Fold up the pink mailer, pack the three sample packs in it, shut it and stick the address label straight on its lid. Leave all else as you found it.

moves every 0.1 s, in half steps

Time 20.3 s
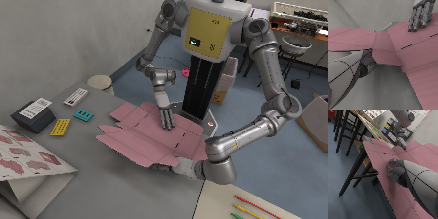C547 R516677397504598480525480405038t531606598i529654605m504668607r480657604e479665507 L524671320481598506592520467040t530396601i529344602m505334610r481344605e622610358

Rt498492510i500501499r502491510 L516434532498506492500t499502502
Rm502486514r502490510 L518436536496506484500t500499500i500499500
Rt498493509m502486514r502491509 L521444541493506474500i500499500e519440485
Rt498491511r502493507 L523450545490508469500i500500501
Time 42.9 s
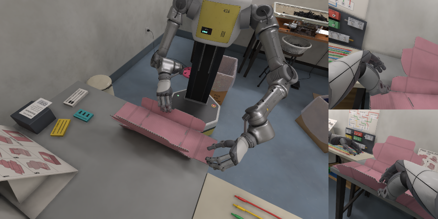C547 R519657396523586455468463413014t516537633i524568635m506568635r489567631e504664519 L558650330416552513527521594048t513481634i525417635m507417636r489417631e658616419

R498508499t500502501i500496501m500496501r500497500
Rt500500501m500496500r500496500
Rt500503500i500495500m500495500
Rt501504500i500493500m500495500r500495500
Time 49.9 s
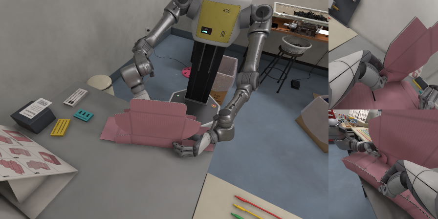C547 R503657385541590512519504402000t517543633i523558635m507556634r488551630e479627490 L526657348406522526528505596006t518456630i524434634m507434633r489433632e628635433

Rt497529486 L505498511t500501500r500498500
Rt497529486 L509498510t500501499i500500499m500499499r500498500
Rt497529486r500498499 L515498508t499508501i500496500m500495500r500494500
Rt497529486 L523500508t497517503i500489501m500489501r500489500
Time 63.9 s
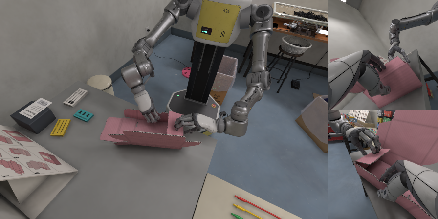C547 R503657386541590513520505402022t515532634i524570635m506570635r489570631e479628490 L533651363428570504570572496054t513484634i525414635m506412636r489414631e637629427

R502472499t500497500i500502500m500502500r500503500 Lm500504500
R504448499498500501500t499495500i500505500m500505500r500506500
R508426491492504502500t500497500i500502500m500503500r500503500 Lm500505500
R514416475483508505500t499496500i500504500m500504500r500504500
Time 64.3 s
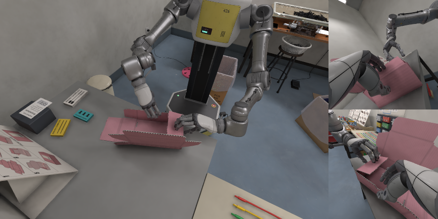C547 R504645383540591508518501402029t515528634i524573635m506573635r489574631e478624489 L533651363428569504569572495054t513484634i525414635m506412636r489414631e637630427

R522412460475512507500t499494500i500506500m500506500r500506500 Lm500506499
R528412452471514508500t499491500i500510500m500510500r500509500
R529414450468516511500
R529416450468516511500 Lm501507499
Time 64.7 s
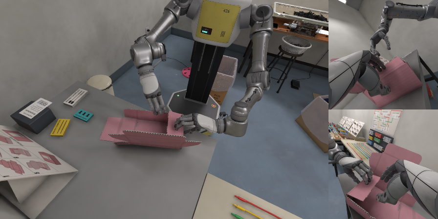C547 R508629373534593487509483402045t514520634i524582635m506582635r489582631e480622485 L533651363428569504569572495054t513484634i525414635m506412636r489414631e637630427

R529416450467516509500m500501500
R531416449465516510500
R531418449466516512500 Lm500507498
R531418447468516511500
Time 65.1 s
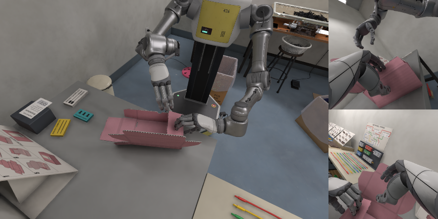C547 R514610361524589461500460408048t513519634i524583635m506583635r489583631e486619478 L533651363428569504569572495054t513484634i525414635m507413636r489414631e637630427

R528424444470516511500 Lm500507498
R524438439474514510500 Lm500507499
R518460432479512508500
R511486422489508505500 Lm500506500
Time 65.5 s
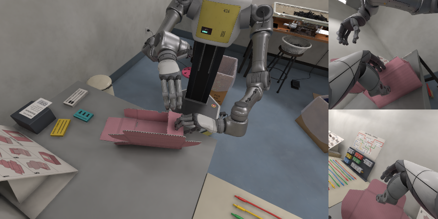C547 R519596344512581443494443418048t513519634i524583635m506583635r489583631e496615469 L533651363428569504569572495053t513484634i525414635m507415635r489414631e637630427

R504508412497506503500
R497526405504504501500
R494532414506502500500
R492526438504502501500
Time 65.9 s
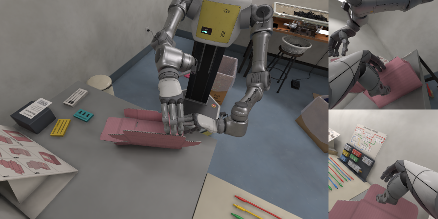C547 R519601324511583446493447416048t513519634i524583635m506583635r489583631e509600458 L533651363428569504569572495053t513484634i525414635m507414635r489414631e637630427

R492516465502502499500
R495506489
hold
hold
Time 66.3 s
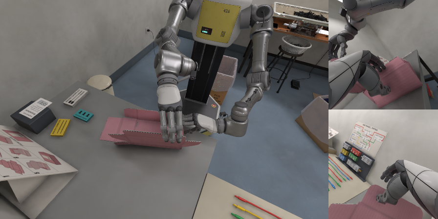C547 R518603321511584446492447416048t513519634i524583635m506583635r489583631e514594455 L533651363428569504569572495053t513484634i525414635m507415635r489414631e637630427

R499500504 L501504502
R499502504
R500508506 Lm499505499
R499516513
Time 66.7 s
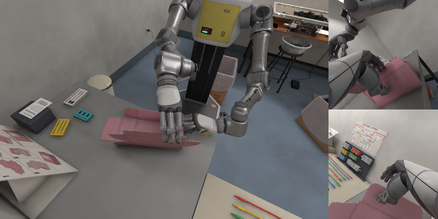C547 R518604321511584446492447416048t513519634i524583635m506583635r489583631e514595456 L533651363428569504569572495053t513484634i525414635m507415635r489414631e637629427

R499530517498500501500
R498544523 L501506502501498498500
R501536531494500502500 Lm500504500
R503520539488500501500
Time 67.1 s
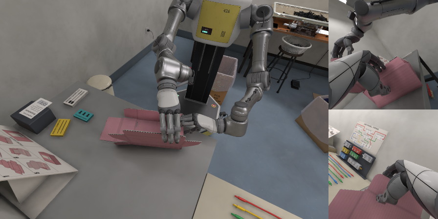C547 R518611326510582443493444418048t513519634i524584635m506583635r489583631e510606460 L533651363428569504569572496053t513484634i525414635m506415635r489414631e637630427

R503504547484500501500
R503496553480500502500
R504492557478500502500i500499500
R507492558475500501500e489570547 Lm499503499
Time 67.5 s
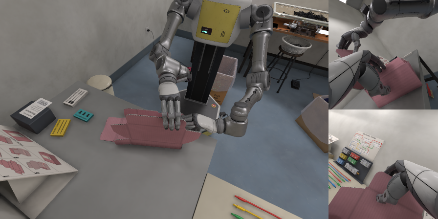C547 R519610337508572431493431428048t513519634i525584635m506583635r489583631e506623469 L533651363428569504569572496052t513484634i525414635m506416635r489414631e637630427

R507496558473500501500i501498500
R506500557474498503500 L502502501m500502499
R505500555474498503500i500499500 Lm500502500
R507502552475500501500 Lm500501500
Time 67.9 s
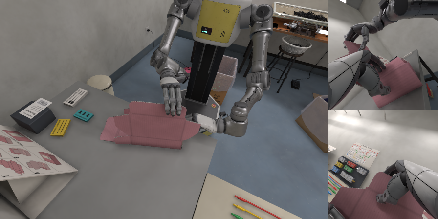C547 R520609349507557418495419442048t513519634i525583635m506583635r489583631e506638481 L533651363428569504569572496053t513484634i525414635m506416635r489414631e637629427

R504502543482500501500
R504502528488500501500 Lt500499500i500501500r500501500
R500502515 L501504502501500496500t501496500i500504500m500500501r500504500
L501506502500500492500t500493500m500502500r500506500
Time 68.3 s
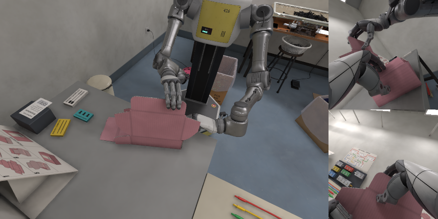C547 R520609354507551414495414449048t513519634i525583635m506583635r489583631e510646486 L533652363429571504571571496050t513482634i525416635m506414635r489416631e637629427

R501500502498500501500 L498508501499500488500t500493500e497482488
L498508501500500485500t500496500
L500508500500500485500t499498500
R501496502 L500506500499500488500t499499500
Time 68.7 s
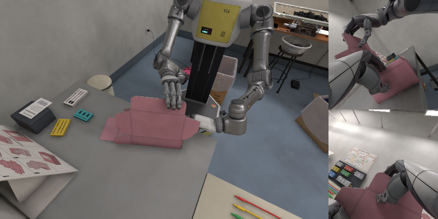C547 R520609354507550414495414449048t513519634i525583635m506583635r489583631e510646487 L533653362435576504576565495045t514477634i525416635m506415635r489419631e638626425

R500486500502500499500 L500506500t499499500
R500472500504500499500 Lt499503500i500502500m500504500r500499500
R500458506506498498500 Li500503500m500505500r500498500
R501450518506498500500 Lm500505500
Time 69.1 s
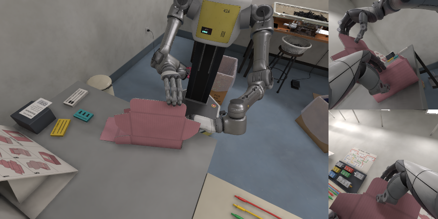C547 R520603355508553416495416446048t513519634i525582635m506583635r489583631e507643485 L533654362437578504577563495046t514479634i525417636m507416636r489418631e637626425

R503464547506500500500 L501500502i499504500m500506500r500499500
R505488574506500498500t500502500i500499500m500498500r500498500
R501512577510498497500t501505500i500495500m500495500r500495500 Lm500505499
R493528562517494495500t501506500m500495500 Lm500505499
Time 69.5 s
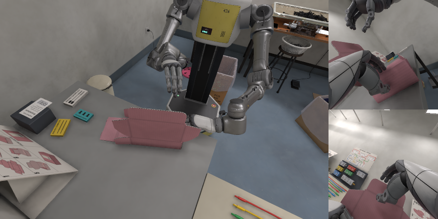C547 R521602369509558419494420441042t514522634i525580635m506580635r489580631e500645491 L533654362437578504577563495045t514479634i525419636m507418636r489418631e637626425

R481540543525492493500t501505500i500495500m500495500r500495500
R475546530531490491500i500499500m500499500r500496500
R476546524533490491500t501510498i500495499m500497499
R473546522535490490500t500502500i500498500m500498500e438462516 Lm500504498
